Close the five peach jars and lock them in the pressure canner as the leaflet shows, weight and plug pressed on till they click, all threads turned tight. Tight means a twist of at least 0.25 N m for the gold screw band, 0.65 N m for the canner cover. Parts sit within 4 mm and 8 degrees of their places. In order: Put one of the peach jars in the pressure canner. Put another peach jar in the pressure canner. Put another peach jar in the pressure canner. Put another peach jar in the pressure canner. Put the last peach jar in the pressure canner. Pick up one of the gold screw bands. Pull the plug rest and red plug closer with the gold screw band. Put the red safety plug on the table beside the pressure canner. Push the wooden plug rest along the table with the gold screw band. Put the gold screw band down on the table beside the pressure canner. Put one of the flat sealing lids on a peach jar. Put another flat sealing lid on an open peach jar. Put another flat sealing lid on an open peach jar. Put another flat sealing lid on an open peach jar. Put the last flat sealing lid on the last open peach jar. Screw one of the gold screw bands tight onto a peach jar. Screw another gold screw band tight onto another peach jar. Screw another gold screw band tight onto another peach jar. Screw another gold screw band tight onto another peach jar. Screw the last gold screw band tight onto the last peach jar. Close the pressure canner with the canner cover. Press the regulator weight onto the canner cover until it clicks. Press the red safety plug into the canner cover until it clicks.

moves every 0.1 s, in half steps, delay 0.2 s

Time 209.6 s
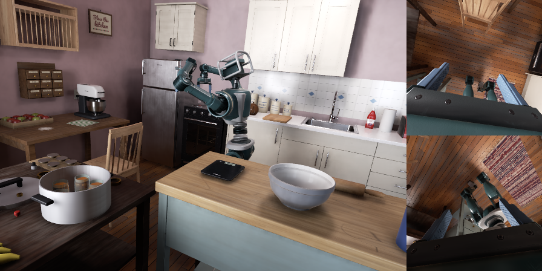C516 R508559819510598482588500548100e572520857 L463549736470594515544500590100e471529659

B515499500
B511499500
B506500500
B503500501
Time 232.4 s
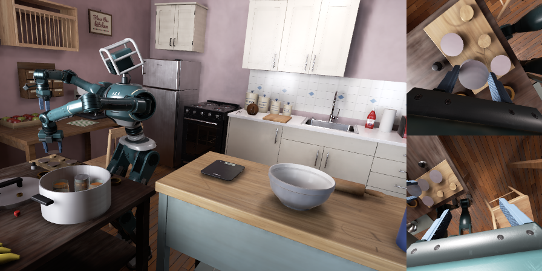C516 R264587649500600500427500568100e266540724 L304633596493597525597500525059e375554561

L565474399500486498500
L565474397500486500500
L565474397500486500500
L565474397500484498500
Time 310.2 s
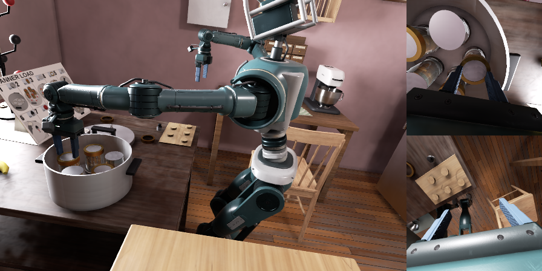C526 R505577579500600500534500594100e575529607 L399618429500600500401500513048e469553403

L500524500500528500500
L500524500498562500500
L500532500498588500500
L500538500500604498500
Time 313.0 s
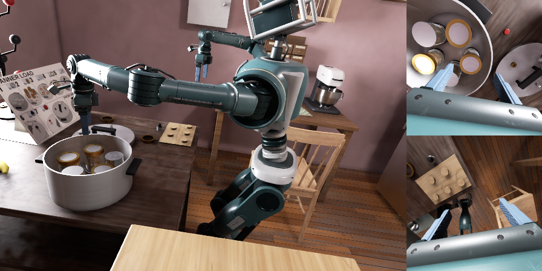C526 R505577579500600500534500594100e575529607 L410601450499600500461500592084e469544403

L558526605500416500500
L556526603500416500500
L556526603502416500500
L556526605502416500500
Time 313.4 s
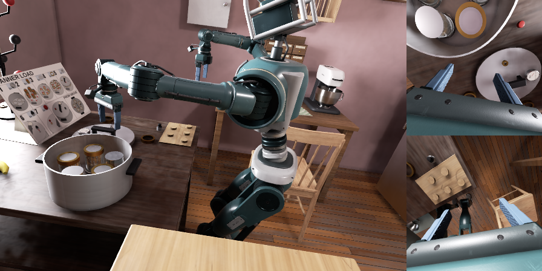C526 R505577579500600500534500594100e575529607 L422606473500600499415500553084e467544412

L556526603500416500500
L556526603500416500500
L556526603500416500500e506504584
L554528603500418500500
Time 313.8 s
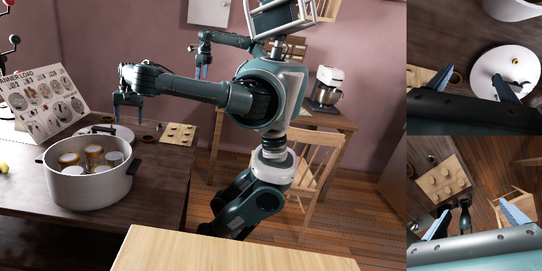C526 R505577579500600500534500594100e575529607 L434612495500600500400500494084e466546425

L551540593500426500500
L542556579502436500500
L525562548502460500500
L510556519500484500500
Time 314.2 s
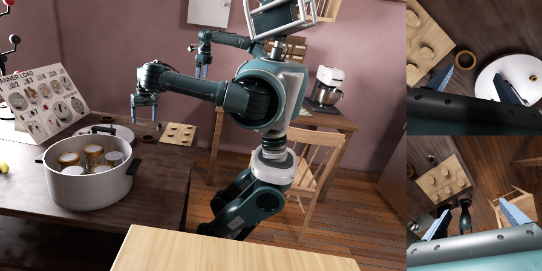C526 R505577579500600500534500594100e575529606 L446619515501600500419500442084e468548444

L501534502
hold
hold
hold
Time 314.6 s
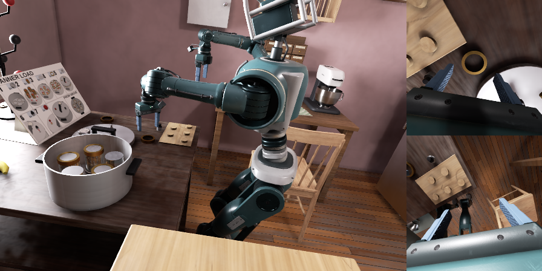C526 R505577579500600500534500594100e575529606 L448629520501600500427500432084e470554451

L500528500
L500556500
L502568500500500502500
L500560500
L500544500
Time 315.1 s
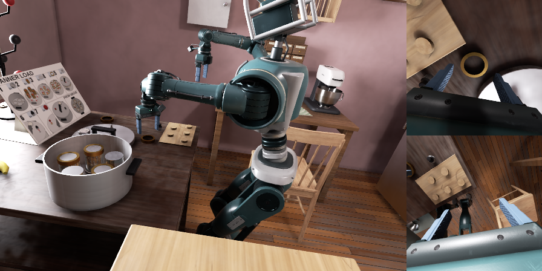C526 R505577579500600500534500594100e575529606 L448634519501600500427500432084e470558451

L500526500
L500510500
hold
hold
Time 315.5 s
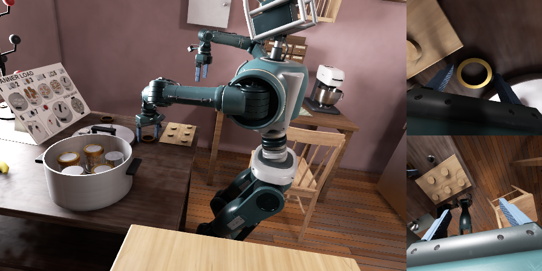C526 R505577579500600500534500594100e575529606 L448644520500600500427500432084e472563453

L500500500500500500473
hold
hold
hold
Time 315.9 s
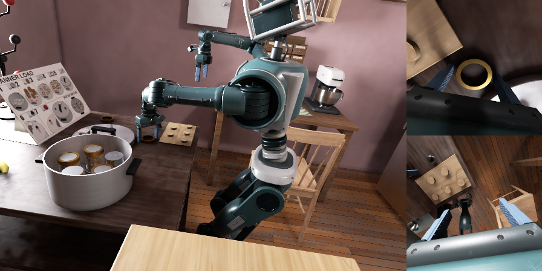C526 R505577579500600500534500594100e575529606 L448644519500600500427500432078e472563453

hold
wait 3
L500488500
L499474496500496500500
L500458475500478500500
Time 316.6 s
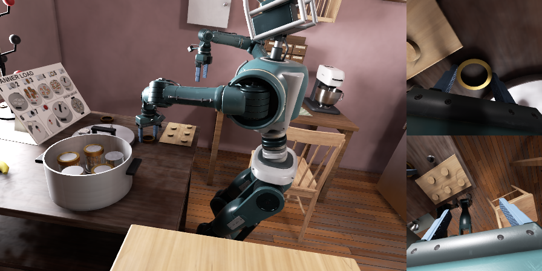C526 R505577579500600500534500594100e575529606 L448644519500600500427500432067e472564453

L502448451500456498500
L502434426500434498500
L502422410500418500500
L502414403500412500500e489428396
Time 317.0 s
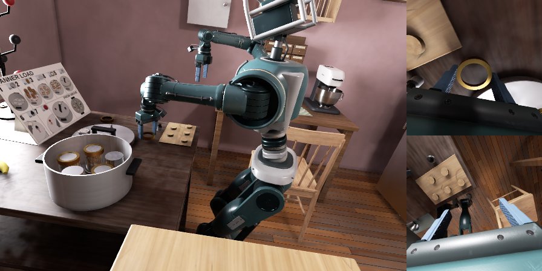C526 R505577579500600500534500594100e575529606 L448636514500600500438500421067e469557446

L500414401499410498500e500428401
L497418398499410498500e509440399
L492426395499408498500
L482434390498406500500
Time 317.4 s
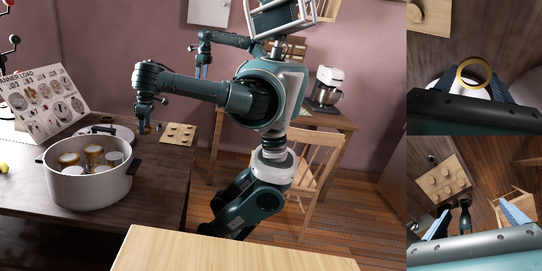C526 R505577579500600500534500594100e575529607 L448619495499600501496501400067e466543424

L473442386498406500500
L464452383499406498500
L453462383499408498500
L445474385498410500500e534494432
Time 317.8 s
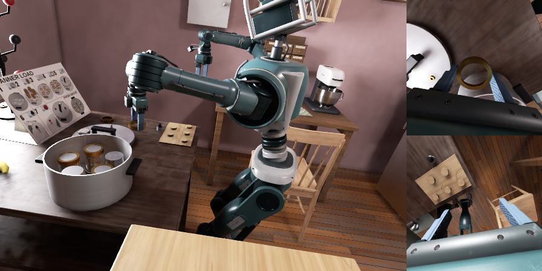C526 R505577579500600500534500594100e575529607 L445604472499600501560501420067e471535402

L440484386498414500500e531498444
L436492387500418500500e526504455
L433498390500420502500
L431500390498420501500
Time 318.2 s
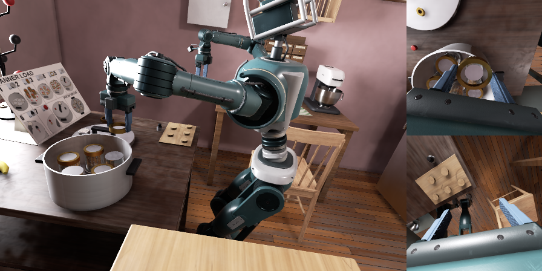C526 R505577579500600500534500594100e575529607 L434598447500600500597500474067e478534387

L431504390498422500500
L436518395498426500500
L443534409498434501500
L465550444500458502500
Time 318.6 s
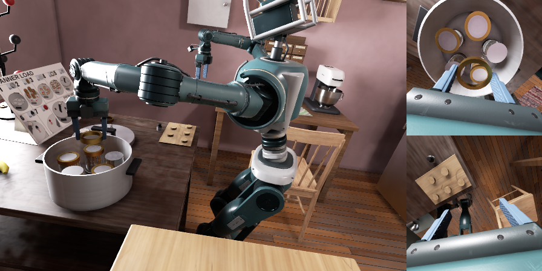C526 R505577579500600500534500594100e575529606 L419598424500600501595499532067e481536381

L485556478500484502500
L495538497
hold
L501500502500500500500
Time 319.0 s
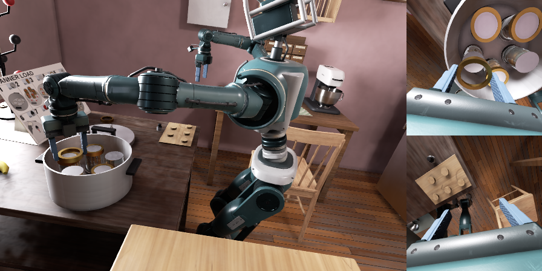C526 R505577579500600500534500594100e575529606 L411608411500600501579500561067e480541382

hold
L500500500
L500504500
L502522500
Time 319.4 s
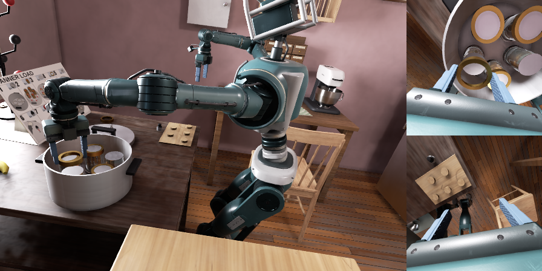C526 R505577579500600500534500594100e575529606 L411609411500600500579500562067e479541382

L502540499
L502542499
L502532499
L502524500e500502502
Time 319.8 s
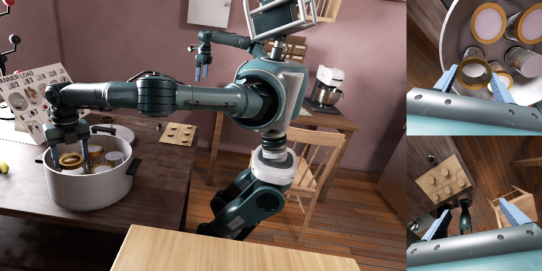C526 R505577579500600500534500594100e575529606 L411613411500600500579500561067e479543382

L500522500
L498512500
L500508500
hold
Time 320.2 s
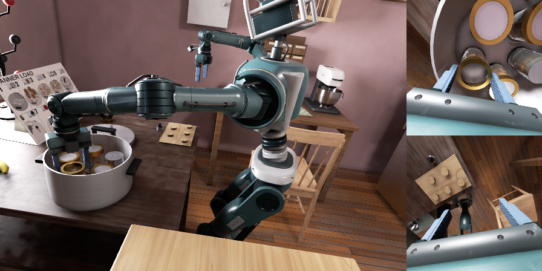C526 R505577579500600500534500594100e575529607 L411619411500600500579500562067e478544383

hold
L500484498
L500462500
L498446500
L500448500
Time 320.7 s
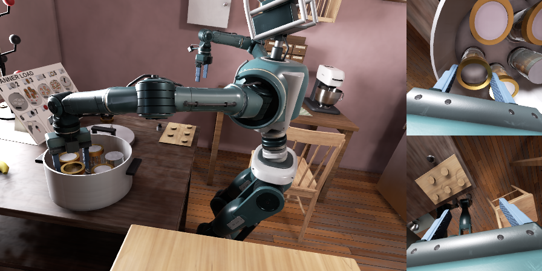C526 R505577579500600500534500594100e575529607 L412618410500600500579500561067e479544382

L500468500
hold
hold
hold
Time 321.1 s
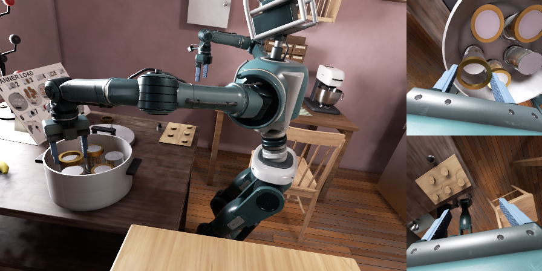C526 R505577579500600500534500594100e575529607 L411609411500600500579500561067e480541382

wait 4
L500518500
L500536500
L500540500
L500534500
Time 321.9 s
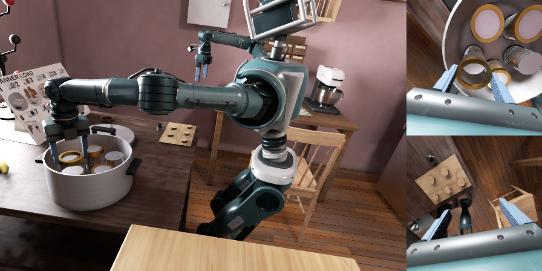C526 R505577579500600500534500594100e575529607 L411610410500600500579500561067e480541382

L500526500
L500520500
L500516500
L500516500
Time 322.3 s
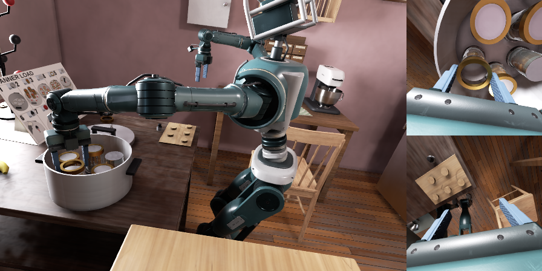C526 R505577579500600500534500594100e575529606 L411617410500600500579500561067e479544382

hold
hold
hold
L500486500
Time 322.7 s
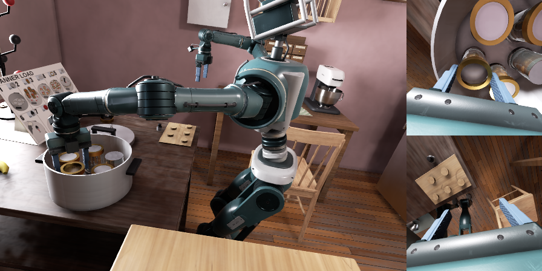C526 R506577579500600500534500594100e575529606 L411619411499600500579501561067e479545382

L500464500
L500446500
L502448500
L500468500
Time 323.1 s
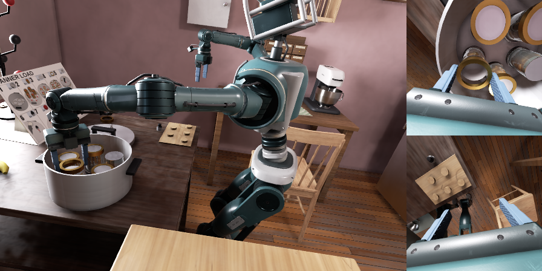C526 R505577579500600500534500594100e575529607 L411614410500600500579500561067e479544382

hold
hold
hold
L500524500e497504503
L500544498e495510505
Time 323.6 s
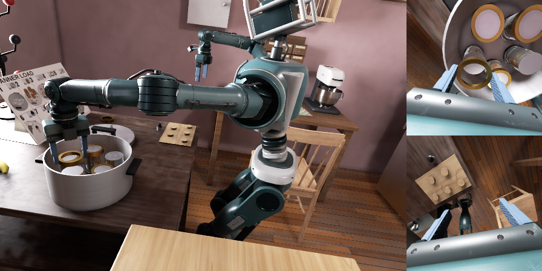C526 R505577579500600500534500594100e575529606 L411609410500600500579500561067e480541381

L499546498e495514505
L498536500e495514505
L500526500e497508503
L500522500
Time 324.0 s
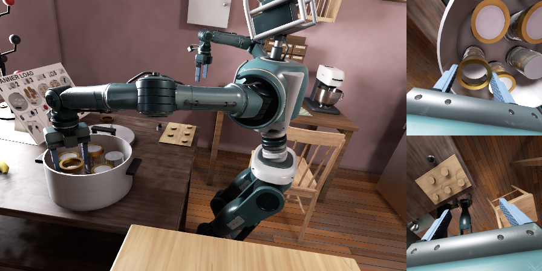C526 R505577579500600500534500594100e575529607 L411616410500600500579500561067e479543382

L500512500
hold
hold
L500484500
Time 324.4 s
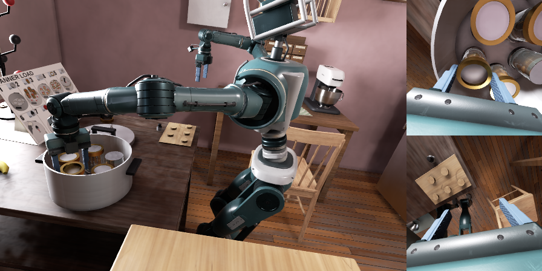C526 R506577579500600500534500594100e575529606 L411620410500600501579500562067e478545383

L500460500
L500444500
L500448500
L500470500
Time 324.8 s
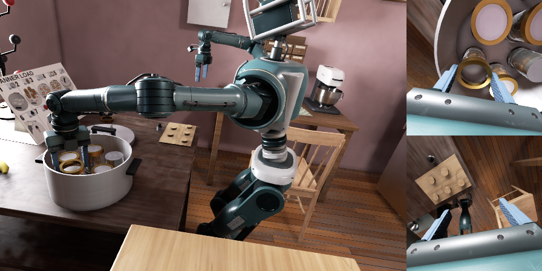C526 R505577579500600500534500594100e575529607 L411616410500600500579500561067e479543382

hold
hold
L500518500497500497500
L498534500491500494500
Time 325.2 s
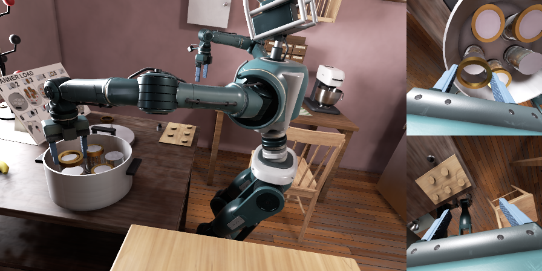C526 R505577579500600500534500594100e575529606 L411609410500600500579500561067e480541382

L498542501490500491500
L498536501492500492500
L500528500
L500522500
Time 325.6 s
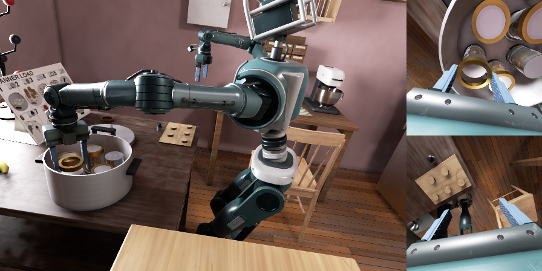C526 R505577579500600500534500594100e575529606 L411615410504600496579500561067e477543386

L500518498
L500516500
L500510500
hold
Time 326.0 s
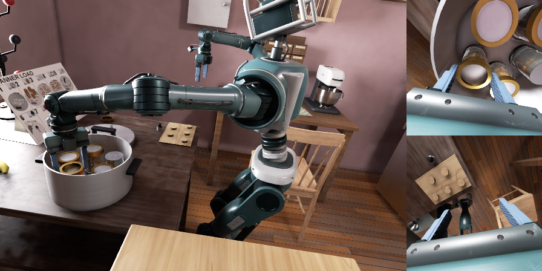C526 R505577579500600500534500594100e575529606 L411620410506600494579499561067e475545388

hold
L500500500500500500510
L500500500500500500507
hold
